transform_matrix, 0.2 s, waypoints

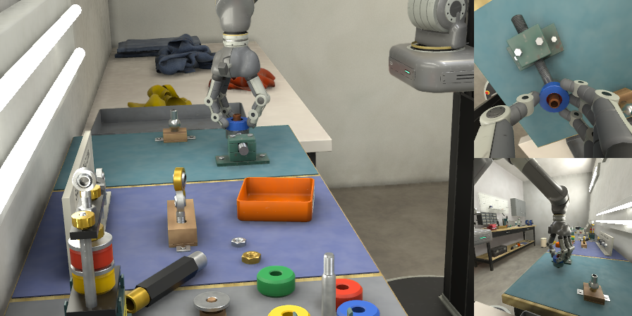R 602 132 932, 1 -1 -100, 87 -50 1, 51, tips 0 -36 176, 30 21 176, 0 39 179, -30 24 177. Camera 839 1959 1399, -12 -95 -29, -99 14 -3
matrix: 0.498 0.867 0.005 0.602 0.867 -0.498 -0.008 0.132 -0.005 0.009 -1.000 0.932; gripper: 0.051; thumb: 0.000 -0.036 0.176; index: 0.030 0.021 0.176; middle: 0.000 0.039 0.179; ring: -0.030 0.024 0.177

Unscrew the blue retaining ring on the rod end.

matrix: -0.342 0.940 0.002 0.601 0.940 0.342 -0.003 0.128 -0.003 0.001 -1.000 0.934; gripper: 0.037; thumb: 0.000 -0.005 0.164; index: 0.030 0.012 0.173; middle: 0.000 0.015 0.173; ring: -0.030 0.012 0.173
